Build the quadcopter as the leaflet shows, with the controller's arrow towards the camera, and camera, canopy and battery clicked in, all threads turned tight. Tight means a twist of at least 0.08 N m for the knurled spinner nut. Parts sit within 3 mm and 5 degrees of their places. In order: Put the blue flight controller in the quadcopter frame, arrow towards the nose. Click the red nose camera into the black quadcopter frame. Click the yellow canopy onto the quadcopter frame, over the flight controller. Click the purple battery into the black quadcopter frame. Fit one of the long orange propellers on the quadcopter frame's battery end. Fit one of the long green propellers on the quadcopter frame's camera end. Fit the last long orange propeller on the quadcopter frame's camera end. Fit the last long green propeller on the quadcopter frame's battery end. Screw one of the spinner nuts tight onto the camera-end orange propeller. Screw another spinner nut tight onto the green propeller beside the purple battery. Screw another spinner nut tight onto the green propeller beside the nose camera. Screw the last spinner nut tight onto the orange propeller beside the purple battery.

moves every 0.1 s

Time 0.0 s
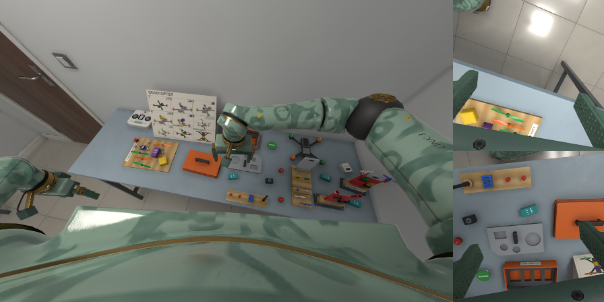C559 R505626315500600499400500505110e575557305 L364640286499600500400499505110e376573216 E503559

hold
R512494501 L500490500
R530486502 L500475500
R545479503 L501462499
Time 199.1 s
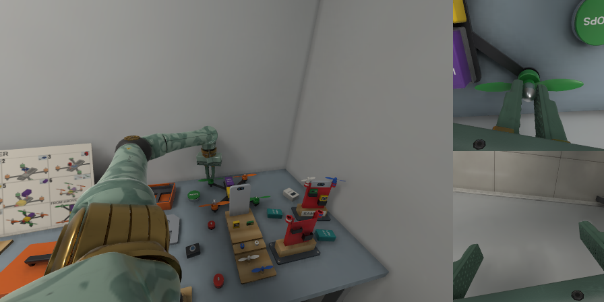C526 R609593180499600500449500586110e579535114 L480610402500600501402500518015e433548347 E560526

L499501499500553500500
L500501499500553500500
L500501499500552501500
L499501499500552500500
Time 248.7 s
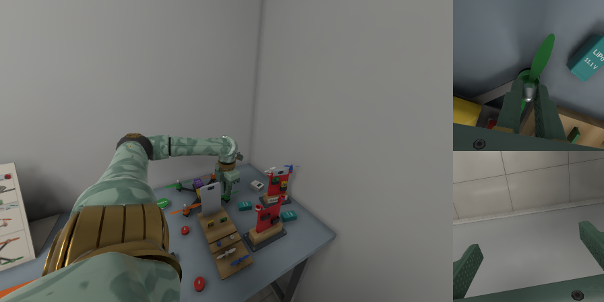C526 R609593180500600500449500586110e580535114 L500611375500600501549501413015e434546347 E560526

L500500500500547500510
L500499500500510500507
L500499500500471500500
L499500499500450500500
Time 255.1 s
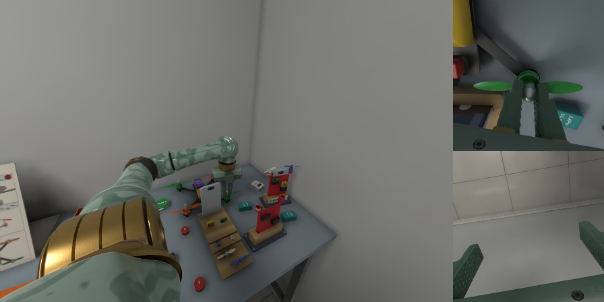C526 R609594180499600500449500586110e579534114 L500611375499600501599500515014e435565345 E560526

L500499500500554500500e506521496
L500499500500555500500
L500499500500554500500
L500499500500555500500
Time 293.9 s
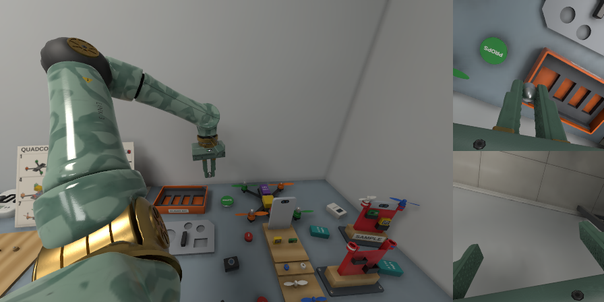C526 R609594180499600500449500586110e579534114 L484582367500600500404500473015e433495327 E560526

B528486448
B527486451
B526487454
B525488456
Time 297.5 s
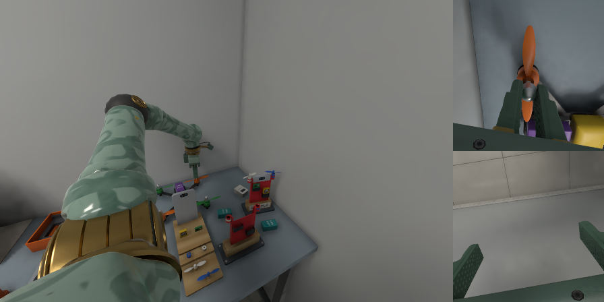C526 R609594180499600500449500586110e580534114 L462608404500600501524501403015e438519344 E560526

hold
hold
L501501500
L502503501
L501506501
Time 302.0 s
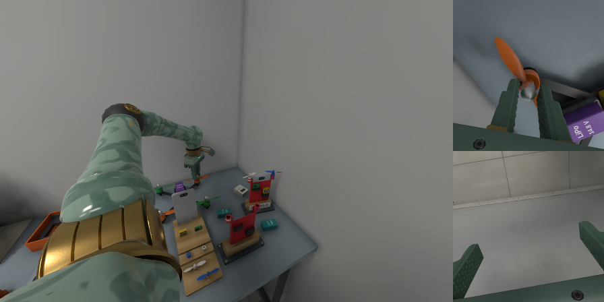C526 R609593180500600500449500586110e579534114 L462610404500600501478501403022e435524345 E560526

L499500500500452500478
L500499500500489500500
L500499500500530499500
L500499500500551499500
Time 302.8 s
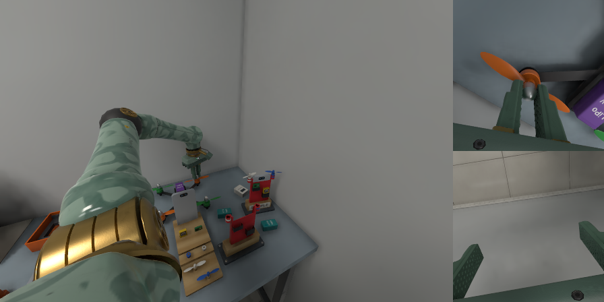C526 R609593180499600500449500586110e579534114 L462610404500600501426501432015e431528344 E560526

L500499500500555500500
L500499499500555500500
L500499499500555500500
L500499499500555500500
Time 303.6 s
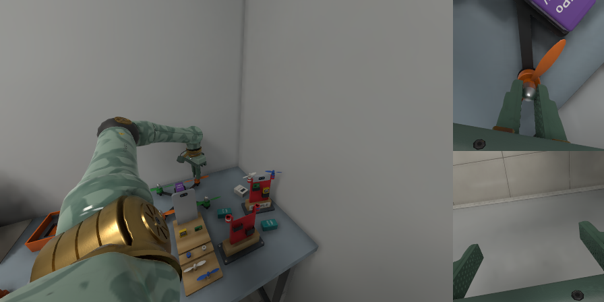C526 R609593180499600500449500586110e579534114 L462611404500600501434499575015e428534344 E560526

L500498500500555500500
L500499500500555500500
L500499499500548500510
L499499499500510500507
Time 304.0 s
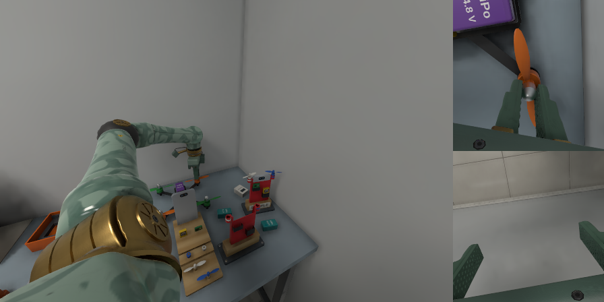C526 R609593180499600500449500586110e579534114 L462611404500600501504499600025e428535343 E560526

L499499499500470500500
L500500500500449500500
L500500500500445500500
L499499500500446500500
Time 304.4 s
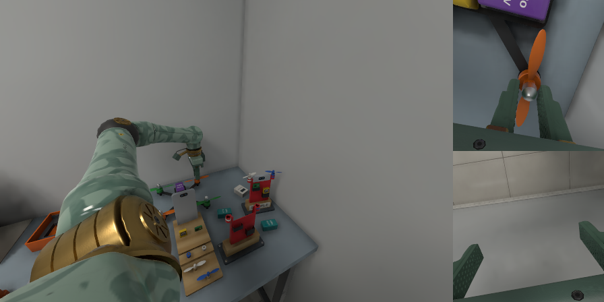C526 R609593180499600500449500586110e579534114 L462610404500600501449499586022e428534344 E560526

L499499499500445500500
L500499499500444500500
L500500500500445500500
L500500500500445499500
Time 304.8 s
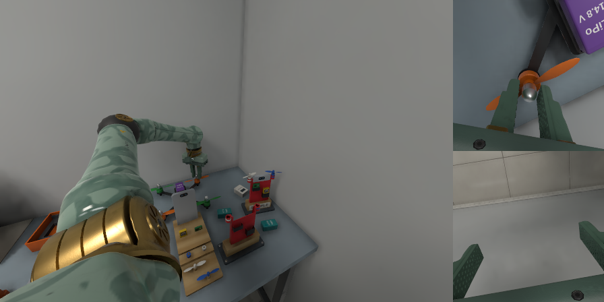C526 R609593180499600500449500586110e579534114 L462610404499600501403499524022e430531344 E560526

L499500500500445499500
L499499499500445500500e503495501
L499500500500445500500
L500500500500445500500
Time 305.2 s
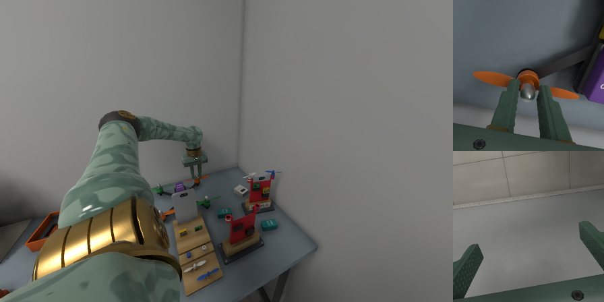C526 R609594180500600500449500586110e579534114 L462610404500600501415500447022e431529344 E560526

L499500500500445500500
L499499500500446500500
L499499499500446500500
L500499499500445500500
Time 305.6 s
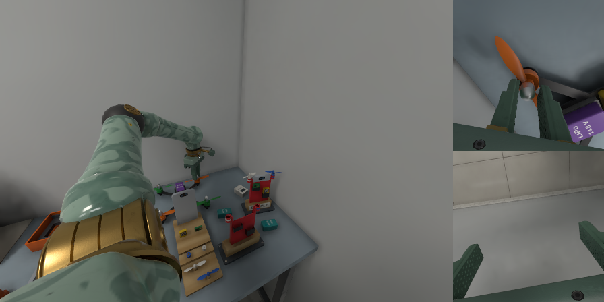C526 R609594180499600500449500586110e580534114 L462610404499600501478501403022e434525344 E560526

L500500500500452500478
L500500500500489500500
L500499500500529499500
L500499500500551499500
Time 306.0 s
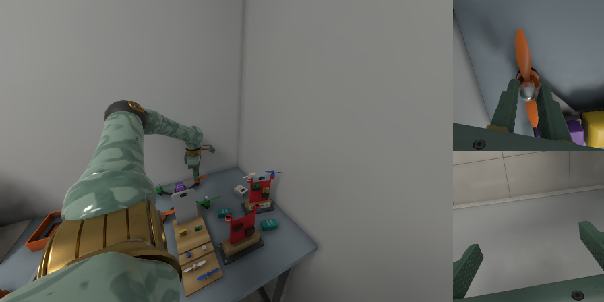C526 R609594180499600500449500586110e579534114 L462610404500600501497501400022e435524345 E560526

L500500500500556500500
L500500500501555500500
L500500500501554500500
L500500500500555500500
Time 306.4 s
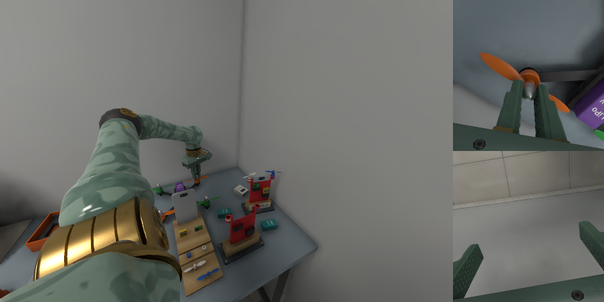C526 R609594180499600500449500586110e579534114 L462610404500600501426501432015e431528344 E560526

L500500499500555500500
L501500499500555500500
L500500500500555500500
L500500500500555500500
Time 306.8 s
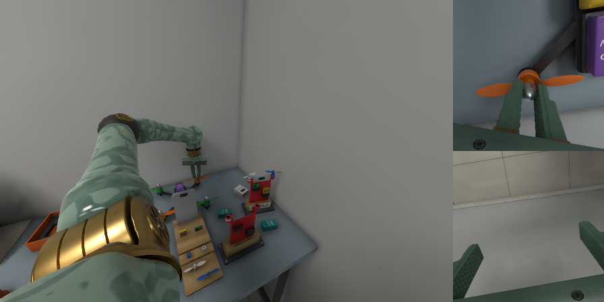C526 R609594180499600500449500586110e580534114 L462610404500600501400500505015e429532344 E560526

L500500500500555500500
L500500500500555500500
L500499500500555500500
L500499500500554500500
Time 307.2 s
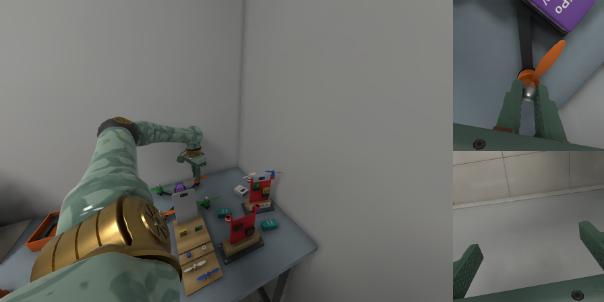C526 R609594180499600500449500586110e580534114 L462610404500600501434499575015e428534344 E560526

L500499500500555500500
L500499500501555500500
L500499500501551500500
L500499500500533500500
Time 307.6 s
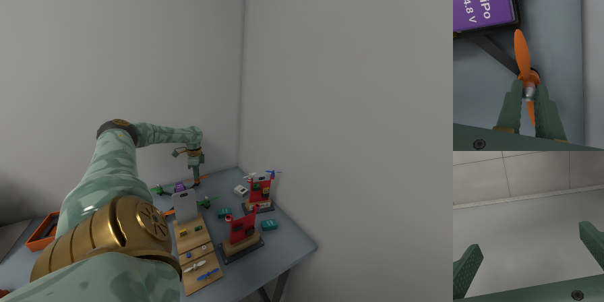C526 R609594180499600500449500586110e580534114 L462611404500600501505499600015e428535343 E560526

L500499500500513500500
hold
hold
L500499500500478500510
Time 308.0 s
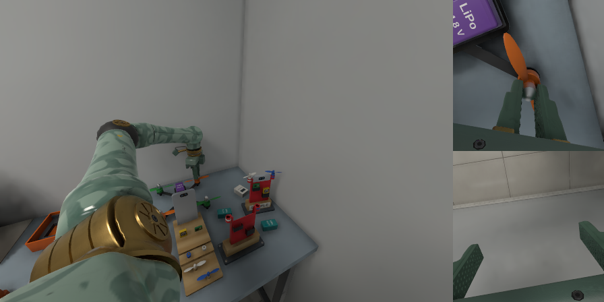C526 R609594180499600500449500586110e580534114 L462611404500600501516499599015e428535343 E560526

L500499500500456500507
L500500500500445500500
L499500499500445500500
L499500499500445500500
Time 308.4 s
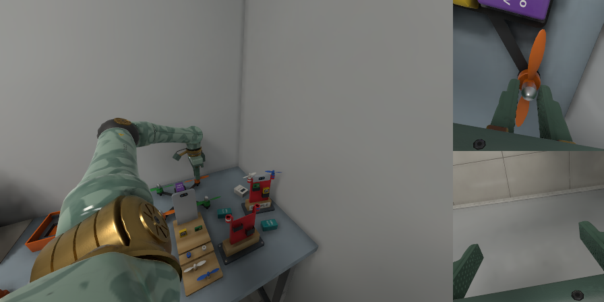C526 R609594180499600500449500586110e579534114 L462610404500600501449499586022e428534344 E560526

L500499500500445500500
L500499500500445500500
L499500500500446500500
L499500500500445500500
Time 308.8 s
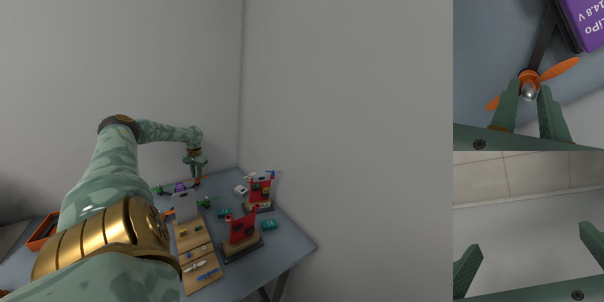C526 R609594180499600500449500586110e579534114 L462610404500600501403499524022e430532344 E560526

L500499500500445499500
L500499499500445499500e502496501
L499499499500445500500
L499500499500445500500
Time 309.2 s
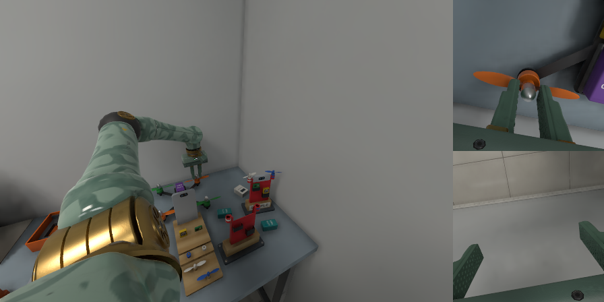C526 R609594180500600500449500586110e580534114 L462610404500600501415500448022e431530344 E560526

L500500500500445500500
L499500500500445500500
L499499500500445500500
L499499500500445500500
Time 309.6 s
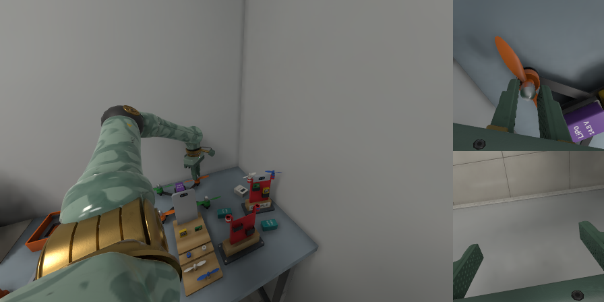C526 R609594180499600500449500586110e580534114 L462611404500600501477501403022e434525344 E560526

L500499500500452500478
L500500500500489500500
L500500500500529500500
L500500500500551500500
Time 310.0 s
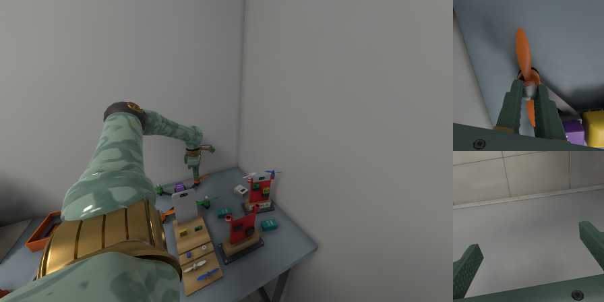C526 R609594180499600500449500586110e580534114 L462610404500600501497501400015e435524345 E560526

L500499500500556500500
L500499499500556499500
L500499499500556500500
L500500499500555500500
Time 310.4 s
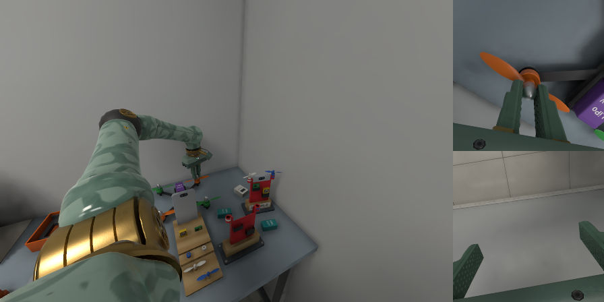C526 R609594180499600500449500586110e579534114 L462610404500600501426501433015e431529344 E560526

L500499500500554500500
L500499500500555500500
L500499500500555500500
L500499499500555500500
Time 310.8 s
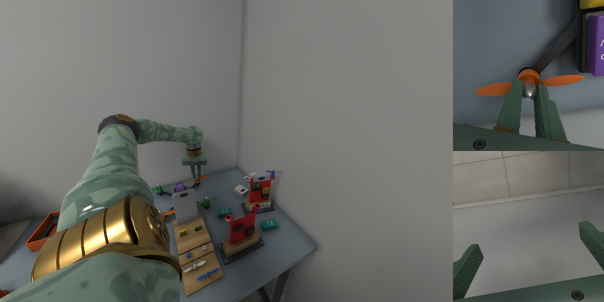C526 R609594180499600500449500586110e580534114 L462611404500600501400500505015e429532344 E560526

L500499499500555500500
L500499499500555500500
L500499500500556500500
L500499500500555500500
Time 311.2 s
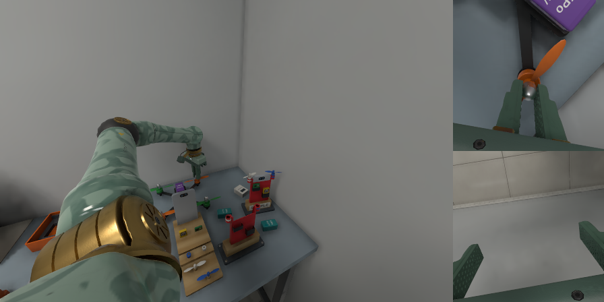C526 R609594180499600500449500586110e580534114 L462611404500600501434499575015e428534344 E560526

L500499500500555500500
L500499500500555500500
L500499500500548500510
L500499500500511500507
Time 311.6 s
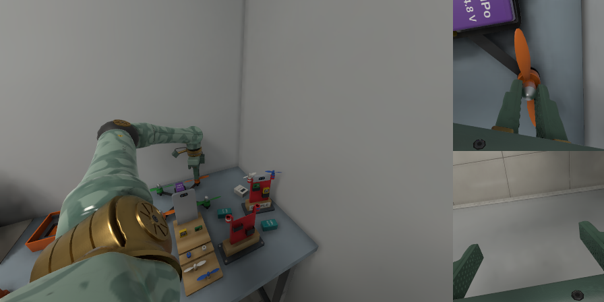C526 R609594180499600500449500586110e580534114 L462611404500600501503499600025e428536343 E560526

L499499499500471500500
L499500499500449500500
L500500500500445500500
L500500500500445500500
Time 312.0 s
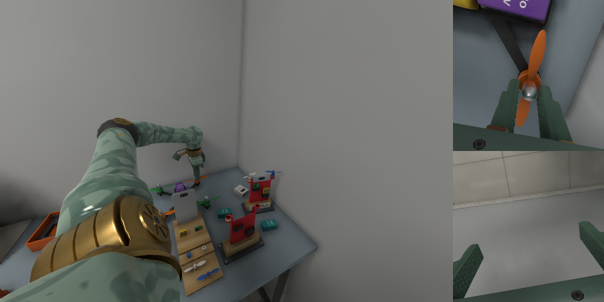C526 R609594180499600500449500586110e580534114 L462611404500600501449499586022e428534344 E560526

L499499500500445500500
L499499499500445499500
L499500499500445499500
L500500500500445500500
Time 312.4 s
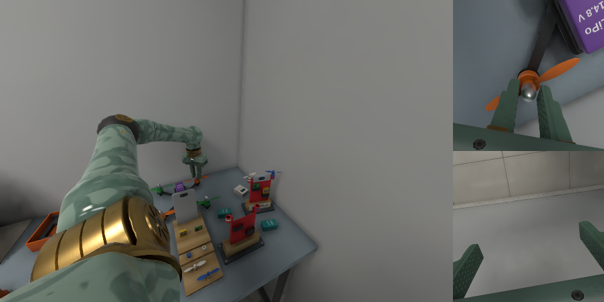C526 R609594180499600500449500586110e580534114 L462610404500600501403500524022e429532344 E560526

L500500500500445500500e502498501
L500499500500445500500
L499499499500445500500
L499499499500445500500
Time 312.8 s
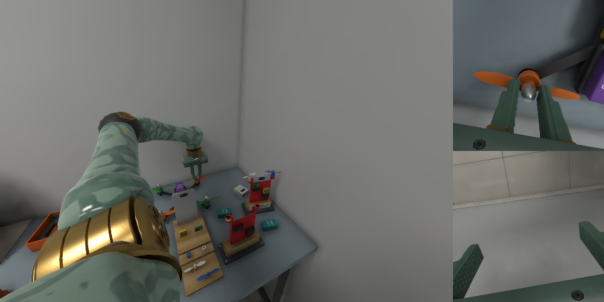C526 R609594180500600500449500586110e580534114 L462611404500600501415500447022e431530344 E560526

L500500500500445500500
L499500500500446499500
L499499500500446500500
L499499499500445500500
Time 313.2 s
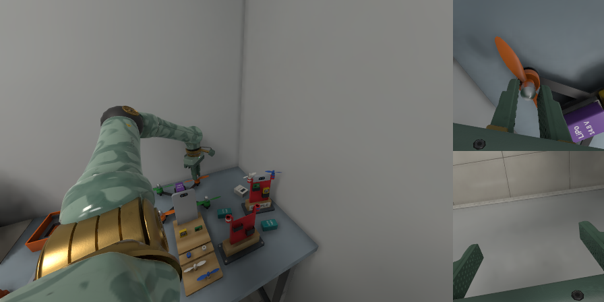C526 R609594180500600500449500586110e580534114 L462611404500600501477501403022e433526344 E560526

L499500500500452500478
L500500500500489500500
L500500500500529500500
L500500500500551500500
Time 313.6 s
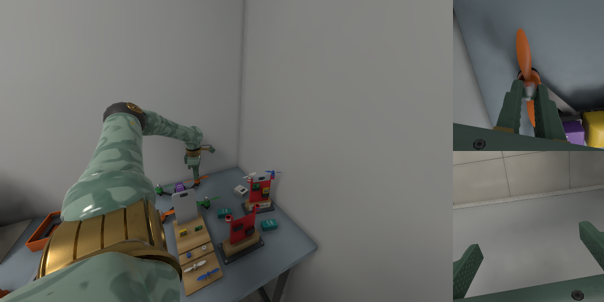C526 R609594180499600500449500586110e580534114 L462610404500600501497501400015e434525345 E560526

L500500500500556500500
L501500500500555500500
L501500500500555500500
L501500500500555499500
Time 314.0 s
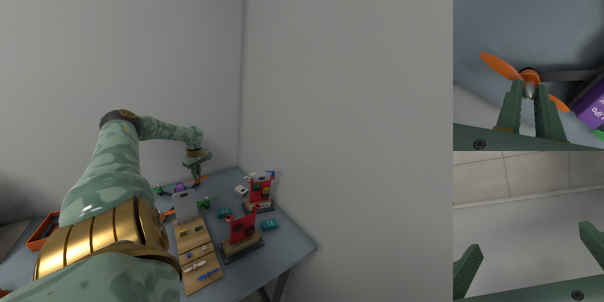C526 R609594180499600500449500586110e580534114 L462611404499600501427500432015e431529344 E560526

L500499500500555499500
L500499500500555500500
L500499500500555500500
L501499500500555500500
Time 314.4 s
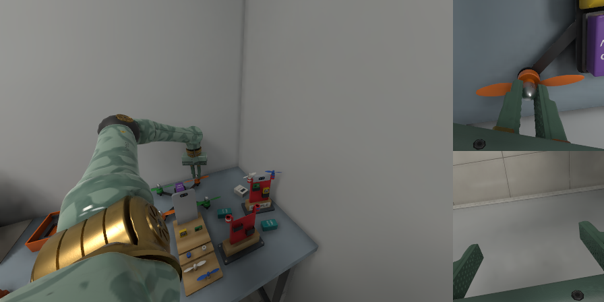C526 R609594180499600500449500586110e580534114 L462611404500600501400500505015e429532344 E560526

L500499500500555500500
L500499500500554500500
L500499500500555500500
L500499499500555500500
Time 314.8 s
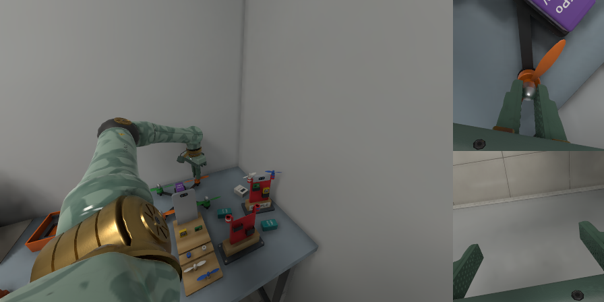C526 R609594180499600500449500586110e580534114 L462611404500600501434499575015e428534344 E560526

L500499499500555500500
L500499500500554500500
L500499500500551500500
L500499500500533500500
